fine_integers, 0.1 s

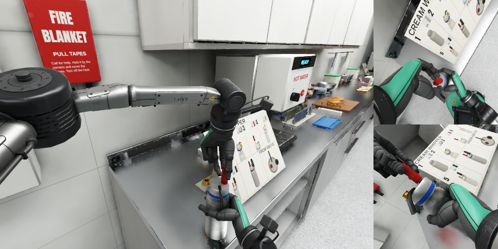R 514 92 114, 16 99 -4, 99 -16 3, 36, tips 16 14 124, 21 68 124, 4 61 124, -13 65 121, -27 80 109. L 513 47 227, -33 -20 -92, -81 -44 39, 24, tips 15 -28 124, 24 -66 125, 6 -66 125, -10 -43 56, -22 -42 51. Base. Camera 108 27 534, 88 28 -39, 29 -96 -1
51379,9231,11424,-13512,-11741,-13263,3593,1617,1368,12384,2091,6798,12396,406,6124,12401,-1271,6463,12063,-2746,8004,10893,51257,4729,22727,23928,-14125,-2696,2364,1491,-2755,12420,2358,-6613,12473,577,-6624,12499,-1044,-4260,5595,-2191,-4192,5107,0,0,0

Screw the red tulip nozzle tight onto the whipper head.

51373,9232,11418,-13535,-11763,-13252,2038,1550,2580,12335,2031,5991,12320,408,6117,12400,-1259,6369,12090,-2700,7804,10916,51271,4787,22694,26210,-8382,-1697,2504,1505,-2657,12420,2358,-6713,12473,575,-6687,12500,-944,-3960,5895,-2191,-4192,5407,14,2,0
